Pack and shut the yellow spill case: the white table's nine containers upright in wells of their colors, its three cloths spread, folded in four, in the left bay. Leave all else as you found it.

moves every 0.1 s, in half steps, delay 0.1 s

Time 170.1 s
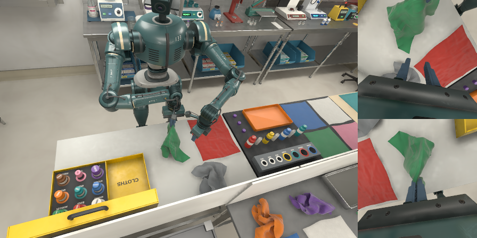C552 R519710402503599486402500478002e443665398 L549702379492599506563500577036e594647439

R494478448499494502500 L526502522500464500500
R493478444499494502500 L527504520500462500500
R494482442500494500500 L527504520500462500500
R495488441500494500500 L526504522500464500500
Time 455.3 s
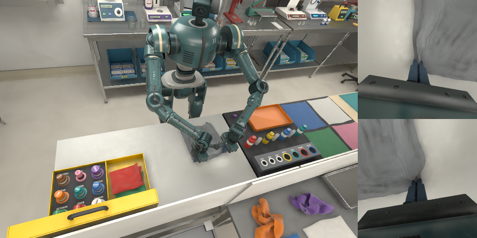C552 R556742367501600500533499406002e494668405 L601742384500600500467500594002e637665446

R490464505496510499500 L500470506496510499500
R489452509493510499500 L495458509494510498500
R489450517493508499500 L493456515494508498500
R490452521493504499500 L492460519494504498500
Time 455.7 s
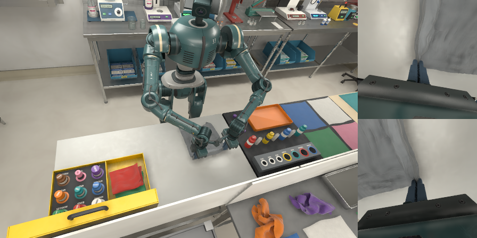C552 R554734369501600496526496404002e488666403 L601735386501600496473504596002e641663447

R488456527493500499500 L492462522493500499500
R486462532494500498500 L490466528491500498500
R485468537494500498500 L488470532493500496500
R485472540493500499500 L489476535494500498500
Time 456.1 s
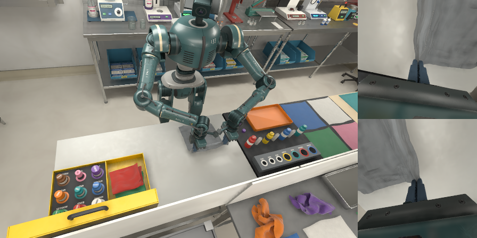C552 R551725375502600491525490404002e480663402 L598727391503599490474510596002e646660450

R484478544493500499500 L486480538494500498500
R484484547494500498500 L485486540493500499500
R483490548494500498500 L485490542493500499500
R483496548493500499500e475498505 L486496541494500498500
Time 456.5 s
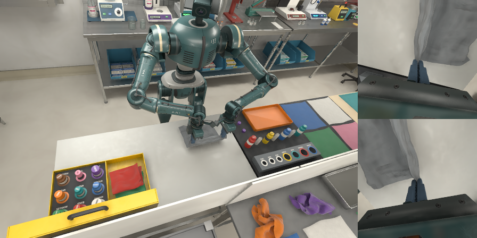C552 R548721384503599486525486404002e473663403 L596723398504599486474515596002e650659453

R483502548493500499500 L486502541494500498500
R484506547494500498500 L485508542493500499500e508504512
R482514545494500498500 L484512541493500499500
R482520545493500499500 L486516538493500499500
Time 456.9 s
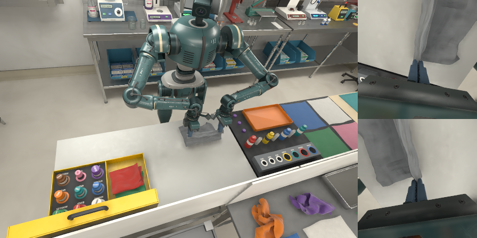C552 R544721395505598480525480405002e467664405 L592724409506598480474520595002e653660456

R484526544493500499500 L487522537494500498500
R485530540491500498500 L487528534491500498500
R486534535493500496500 L487532528491500498500
R487536531494500498500 L489534525494500498500
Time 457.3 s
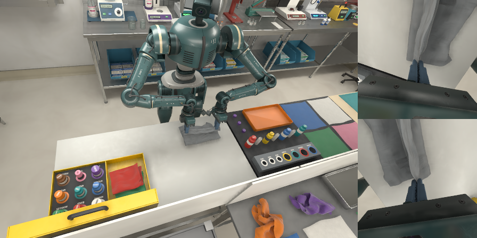C552 R541727405506597475525474407002e464668408 L589729416507597475475526593002e653664459

R492532522496500499500 L492528519496500499500
R495522512 L495518512
R498512506 L498510506
hold
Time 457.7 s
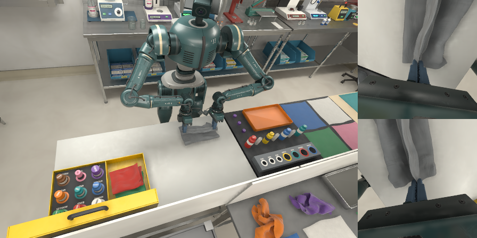C552 R539733409507596472525472407002e462671411 L588734420508596473475529592002e652668461

hold
hold
L501498498498500499500
R502504501497500500500 L499502502
R502516507 L495510509497502500500
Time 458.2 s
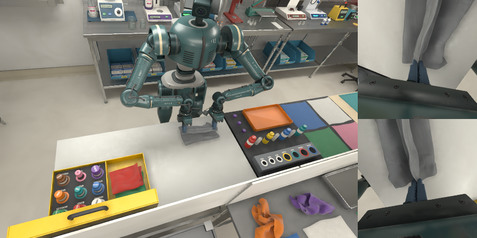C552 R539733409507596472525471407002e462672411 L588734420508596472475529592002e652668461

R500524513498500499500 L493516515
R500524513501500498500 L496518515502500501500
R497522510504500501500 L497518513504500501500
R498516509506500502500 L498516509506500502500
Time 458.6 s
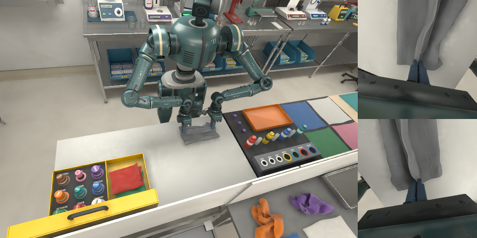C552 R539738411507596472525471407002e462674413 L586738422508596472475529593002e651670462

R499510507506500502512 L498512506506500502512
hold
R499500502501500498522 L499498502503500500520
R499496502 L500494503500500500500
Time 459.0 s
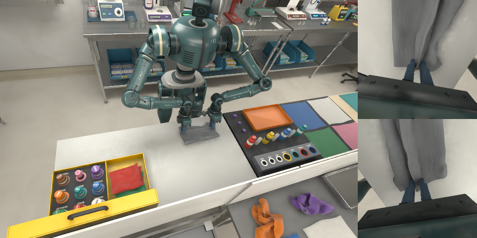C552 R539740412506597475525475407019e463675413 L586740424507597475475525593019e651671462

R499492502500500500517 L500492503500500500517
R499486502 L500488506
R499482504 L496482507
R498480509 L490480512
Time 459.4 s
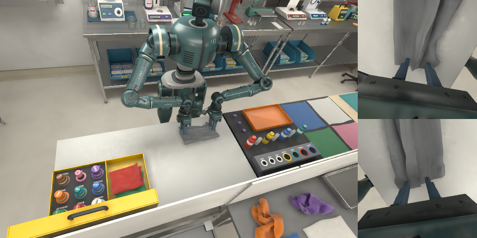C552 R538737413506597475525475407040e462674413 L586737425507597476475525594040e651670462

R500480513 L483482517
R500486513 L478486523
R500492513 L478492523
R499502510 L483500517
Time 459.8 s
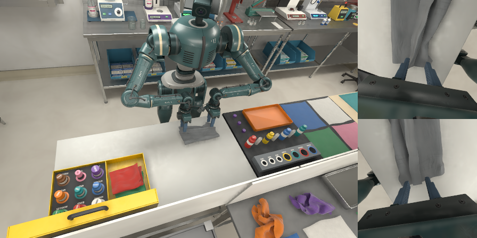C552 R538734415506597475525475407040e462674413 L582734429507597476475525594040e650671461

R498506506 L489506509
hold
R500502500 L500502500
hold
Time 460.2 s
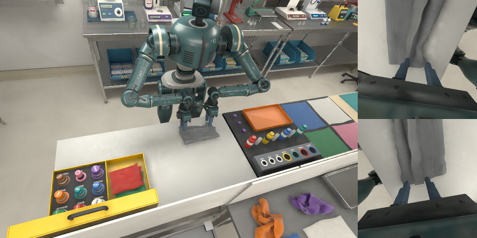C552 R538734416506597475525475407040e462674413 L580735430507597476475525594040e649672461

hold
R500500497502500501540 L501500496500500500540
R501498493 L502498491502500501500
R502496488504500501500 L502496486
R502496486506500500500 L503498481504500501500
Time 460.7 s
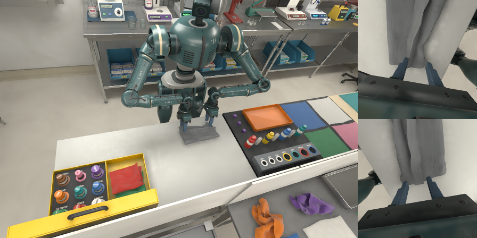C552 R538734416506597476525475406052e462674413 L580735430506597476475524594051e649672461

R503498484507500501500 L503498481507500501500e500488487
R503502484 L503498481506500502500e499488489
R502508488 L503506484
R501514493502500501500 L502514488
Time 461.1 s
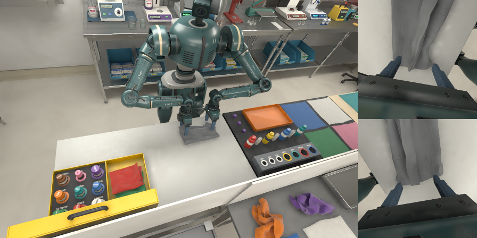C552 R539734413505598480525480405080e462673412 L581734425505598480475521595080e649670459

R501518496 L501518493
R503516497 L502518494
R501512498 L502514494
R501508498 L501510496
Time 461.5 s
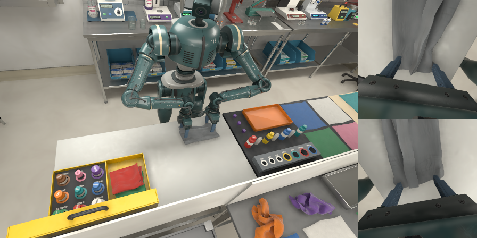C552 R539737411505598481525480405080e463673412 L582737423505598480475520595080e648671459

hold
R500502500
Re498494496
hold
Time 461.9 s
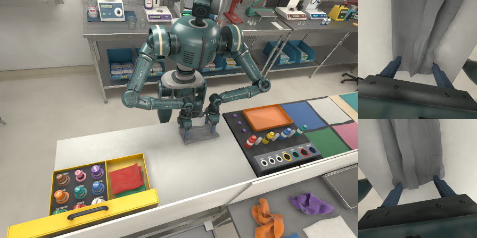C552 R539738411505598481525480405080e463674412 L582739423505598480475521595080e648671459

L500500500
hold
R500502500 L500502500
L500504500
R500504500 L500504500
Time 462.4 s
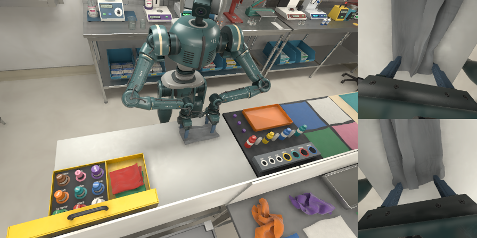C552 R539739411505598481525480405080e463673412 L582739423505598480475521595080e648671459

R501506498 L500504500
R501506498 L500504500
R500504497 L500506497
R498504499
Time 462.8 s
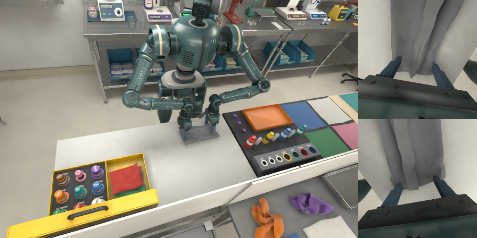C552 R539740411505598481525480405080e463673412 L582740423505598480475521595080e648672459

R498506499 L500504500
L506506502
R498504499 L512506505
L516504506
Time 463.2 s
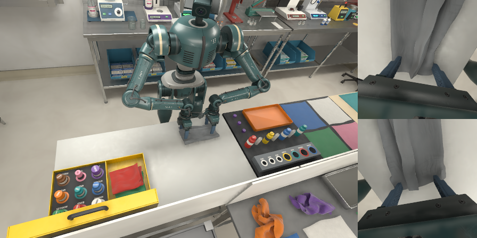C552 R539740411505598481525481405080e463673412 L582740423505598480475520595080e648672459

R497504497 L516506506
L516506506
L518506507
L516506509
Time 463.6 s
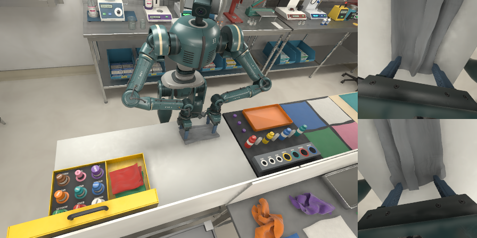C552 R539740411505598482525481405080e463673412 L585740424504598480474520595080e650671461

R496504499 L516506509
L518506507
L516506506
R497506497
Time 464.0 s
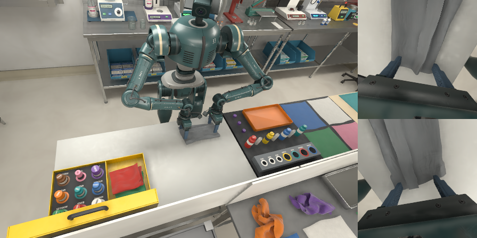C552 R539740411505598481525481405080e463673412 L588740425504598480474520595080e653670464

L506506502
hold
hold
hold
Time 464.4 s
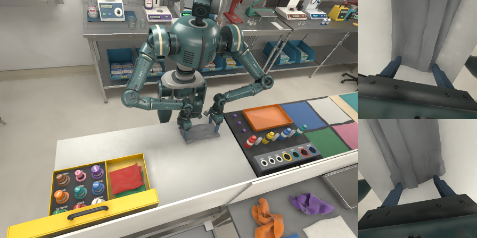C552 R539740411505598482525481405080e463673412 L589740426504598480474520595080e654669465

R497502500500498500500 L502502501504500498500
R499498502503498503500 L500498500508500499500
R506494505512500505500 L493494499514502502500
R515492510519500506500 L484492500520502504500
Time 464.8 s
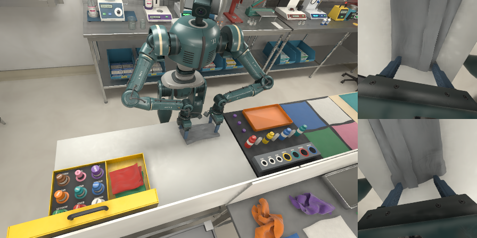C552 R539740411504599484526484405080e463673412 L589740426504599485474516595080e653669464

R524496518523500507500 L477496502523500504500
R527502523525500508500 L472502505525500505500
R525506526523498507500 L471506509523500507500
R521506528520500504500 L476508513520500507500
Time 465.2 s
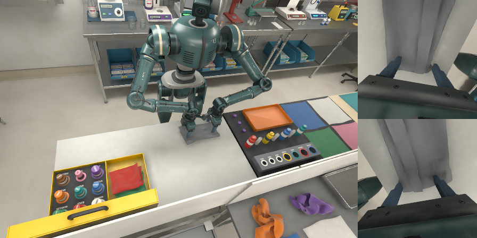C552 R543739414499600499526500403080e469674410 L584739426501600500474500597080e649670459

R511508527512500502500 L482508519513500503500
R501508524504500501500 L486506520
R495506525 L491504523
R494502526 L494502526
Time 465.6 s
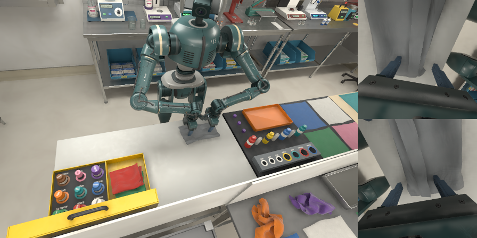C552 R545741421497600509526509404080e473676411 L579741430498599510475490596080e646672457

R492500528 L495502527
R493500530 L493502530
R493502530 L493500530
R493502530 L491500532
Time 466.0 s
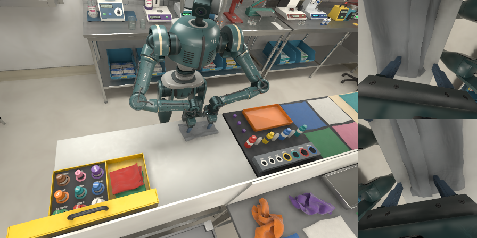C552 R544741427497600509526509404080e472677412 L578741437498600510475490596080e647673459

R491500529 L493500530
R490500531 L493502530
R491500529 L493502530
R492502525 L494500526
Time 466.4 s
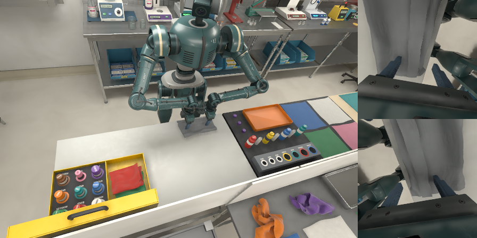C552 R542741433497600509526509404080e470679414 L576741443498600510475490596080e647674461

R497502516 L496500515
hold
R499500502500500500500
L500500500
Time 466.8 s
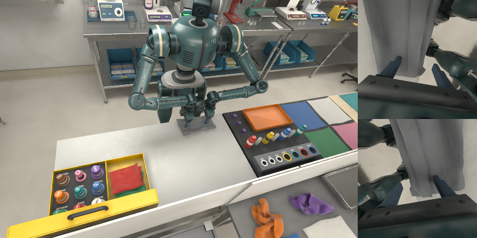C552 R541741436497600509526509404080e470680414 L575741446498599510475490596080e647675462

hold
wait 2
R501502498 L501502498
R505502488 L503502490
R507502477 L507502477
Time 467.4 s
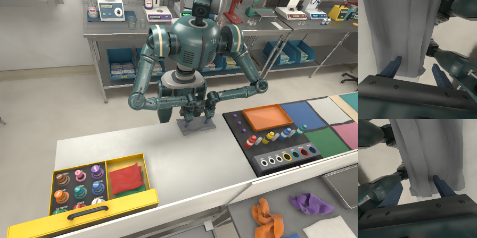C552 R541741436497600509526509404080e470680415 L575741446498599510475490596080e647675462

R507502470 L507502470
R507502470 L507502470
R507504470 L507504470
R507504470 L507504470
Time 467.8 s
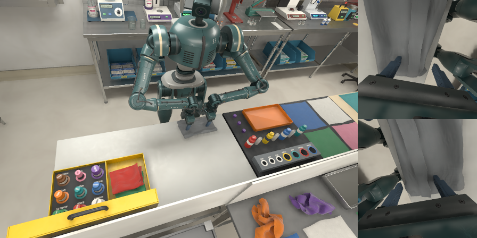C552 R543741430497600508526509404080e471679413 L577741440498600510475490596080e647674461

R507504470 L509504471
R507504470 L509504471
R509504468 L509504471
R509504468 L507504470
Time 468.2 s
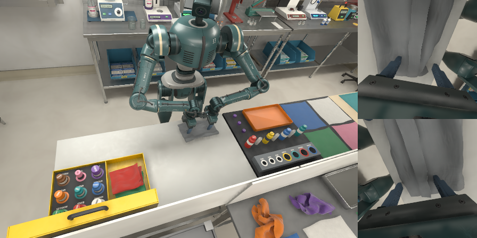C552 R545741423498600508526508404080e472677412 L579741433498600509475491596080e647673459

R507504470 L509504468
R506504471 L509504471
R504504480 L506504481
hold
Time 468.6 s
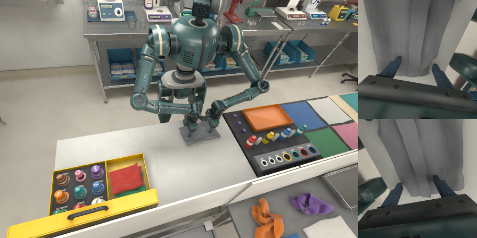C552 R546741417498600508526508404080e473676411 L581741427498600509475491596080e646672457

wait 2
R500498500 L502500501
R500494500 L500496503
R499494504 L499494504
R498496509 L498496509
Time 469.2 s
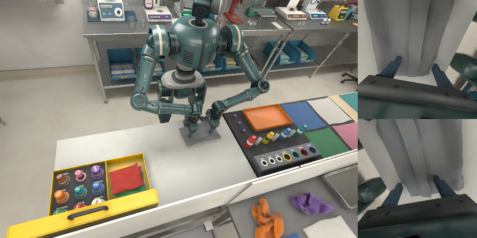C552 R546741417498600508526509404080e474676410 L581741427498600509475490596080e646672457

R496500515 L496500515
R494500519 L496502520
R493500523 L495500525
R492500528 L494500526
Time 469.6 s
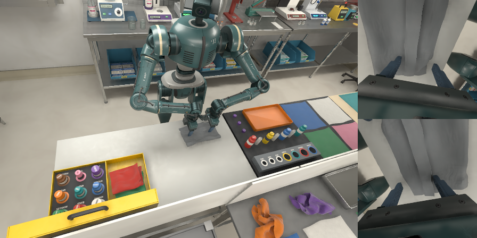C552 R546740419497600509526509404080e473676411 L580740429498600510474490596080e646672458

R492500528 L492500528
R492500528 L492500528
R492500528 L492500525
R493500523 L493500523
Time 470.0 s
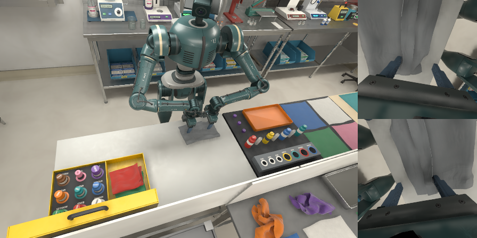C552 R544740425498600509526509404080e471677412 L578740435498599510475490596080e647673460

R496500515 L496500517
hold
L500500500
hold
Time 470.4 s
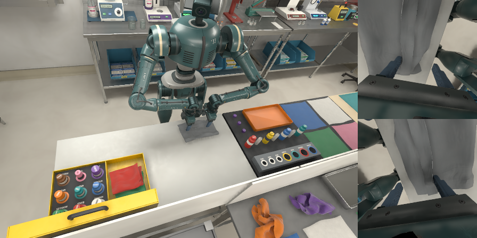C552 R543740429497600509526509404080e471678413 L577740439498599510475490596080e647674460

hold
R501494498 L500494497497500500500
R502488494498500499492 L501488496497498500492
R505480491496500499500 L502482491496498499500
R506476487496500499492 L503476487496500499492
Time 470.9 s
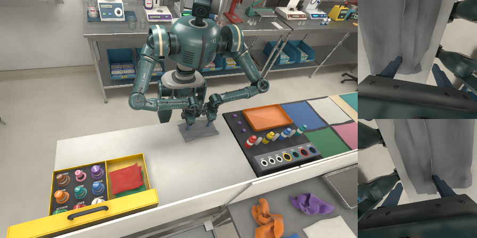C552 R543739428498600508526509404076e471678413 L577739438498600509474491596077e647673460

R508480478497500500492 L504478480496500499492
R509490471498500499492 L505486473497500500492
R509498468500500500492 L506496468499500502492
R509500468500500500492 L506500468500500500492
